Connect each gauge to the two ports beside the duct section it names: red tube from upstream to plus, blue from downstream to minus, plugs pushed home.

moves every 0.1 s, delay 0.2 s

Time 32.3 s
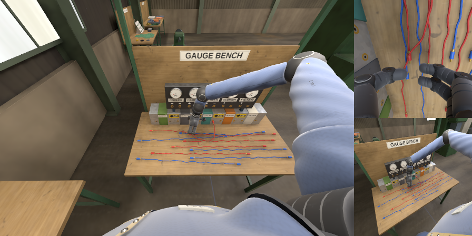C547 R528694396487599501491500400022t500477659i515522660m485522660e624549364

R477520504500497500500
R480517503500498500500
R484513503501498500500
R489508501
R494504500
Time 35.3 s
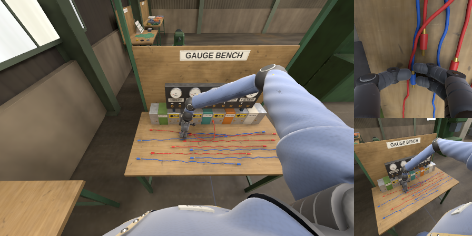C547 R514716403488599506496505400005t500485658i515509661m485516660e606563371

Rt500508496i500494495m500494497
Rt500512494i500491494m500491496
hold
R499496499
R499492499e499495501
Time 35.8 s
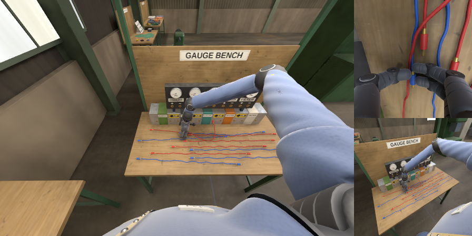C547 R514716403488599506496505400003t500485658i515507660m485515659e606563371

R499487499t500512493m500491496
R499484499i500491495
R500484499
R500486499
R499491499
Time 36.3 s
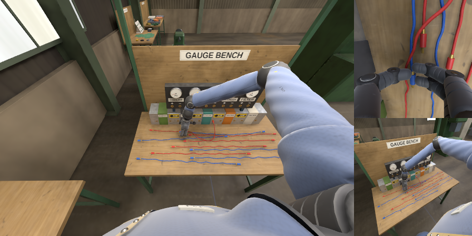C547 R514710403488599506496505400002t500486659i515507660m485515660e607559371

hold
hold
hold
R499496499
R499493498500501500500
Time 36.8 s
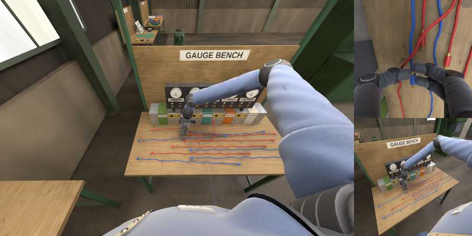C547 R513708403488599506496505400002t500486659i515506660m485515660e607558371

R499489498500503500500
R499486498500506500500
R499483497500510501500
R499481496500515502500e511494496
R499482496500520502500
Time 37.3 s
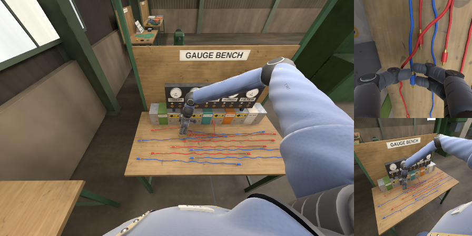C547 R513703403488599506489505401002t500486659i515506660m485515660e609556371

R498485494500523503500
R497488494500525503500
R498489494500526503500
R497489494500526503500e506504497
R497489493501526503500e503502498
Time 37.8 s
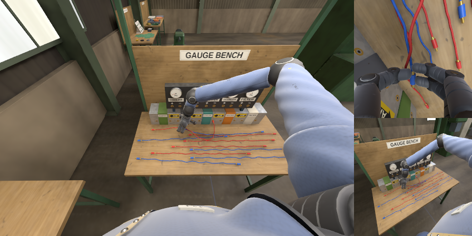C547 R513695401487598512450504413002t500486659i515506660m485515660e615555368

R497489493501527502500
R497490493501527502500i500491495
R497490494502526502500
R497491495502525502500
R496495498502524502500e492502504
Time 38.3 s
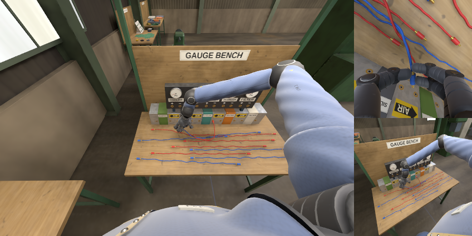C547 R512690398490598520415502448002t500486659i515506660m485515660e616557368

R494500501502521501500
R493506507502516501500
R492512512501513501500
R491518516501509500500
R490521519501507500500
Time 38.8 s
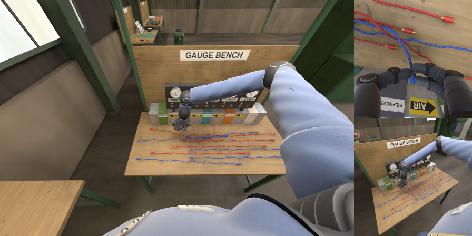C547 R509692401496597526401500486002t500486659i515506660m485515660e610561370

R490523519501506500500
R490521518501505500500
R492517515501504500500e486512503
R494512511e490508502
R496506507501501500500e494505501
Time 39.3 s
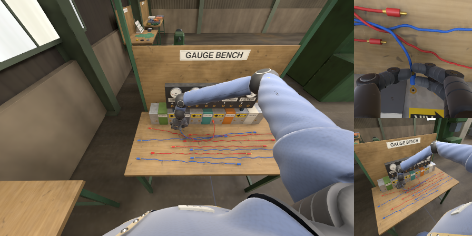C547 R505703410499596527400500496002t500486659i515506660m485515660e601568372

R497503503501501500500
hold
hold
hold
R499499503500500501500
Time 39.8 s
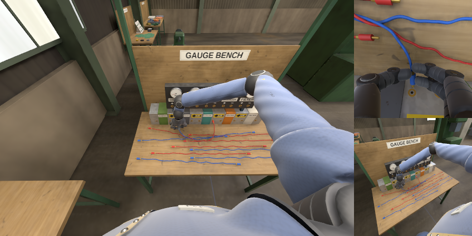C547 R504707413500596528400501498002t500486659i515506660m485515660e598571373

R500499507
R501498509
R500498508500499500500
R499499507
R499499505
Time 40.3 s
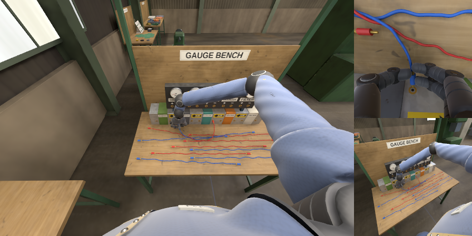C547 R504707417499596527400500498002t500486659i515506660m485515660e598571373

R499497504
R498496504
R498495503
R497495502i500491495m500491496
R497495502
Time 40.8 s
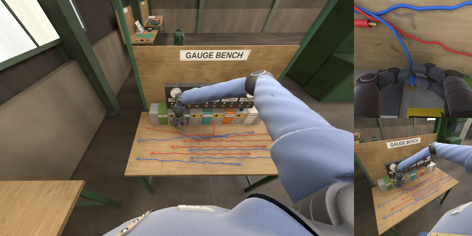C547 R504706420499596527400500497002t500486660i515506660m485514659e597571373

R497495503t500513492i500491495
hold
Ri500491495m500492496
hold
hold
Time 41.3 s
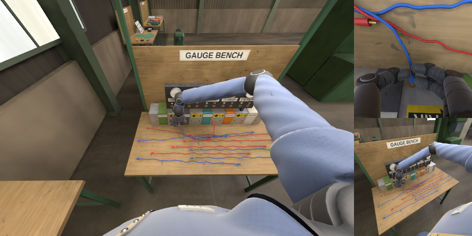C547 R503705421499596527400500498002t500485660i515505660m485513659e597570373

R497496503t500519487i500487492m500488493
R497496505t500523483i500483489m500484491
R496496507
R496496506m500484491
R496496507t500524482
R496496508m500484491
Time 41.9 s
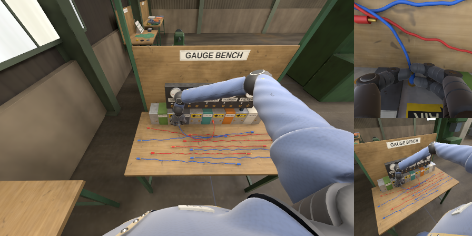C547 R503705422499596527400500498001t500485661i515504660m485513659e596570374

R496497509
R496497511
hold
Ri500484489
hold
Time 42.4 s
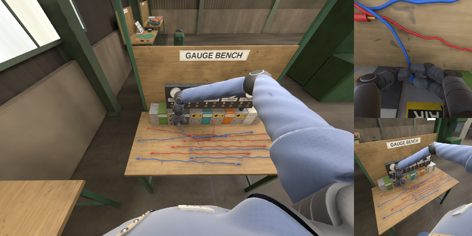C547 R503705424499596527400500498001t500485661i515504660m485512658e595571374

hold
R497498504
R498498502e502497500
R498498500t500517488i500492493m500490495
R499499499t500503495i500507498m500501499
R499498498t500494497i500517500m500508501
Rt500492498i500517501m500510502
